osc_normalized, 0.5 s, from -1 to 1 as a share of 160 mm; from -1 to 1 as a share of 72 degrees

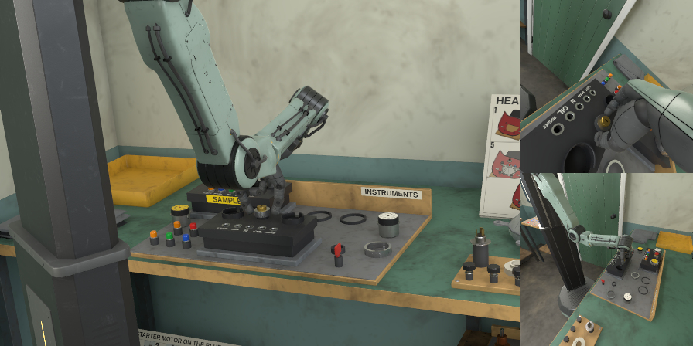R 430 340 103, 1 1 -100, -64 77 0, 24, tips 19 26 148, 20 87 150, 8 52 89, -13 48 80. Base. Camera -476 -1279 747, 47 83 -29, 85 -51 -9

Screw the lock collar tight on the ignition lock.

[-0.003, 0.001, -0.001, 0.001, -0.001, 0.179, 0.97, 0.009, 0.107, -0.021, 0.013, -0.106, -0.020, 0.000, -0.006, -0.014, 0.000, 0.001, -0.013, 0.000, 0.000, 0.000]
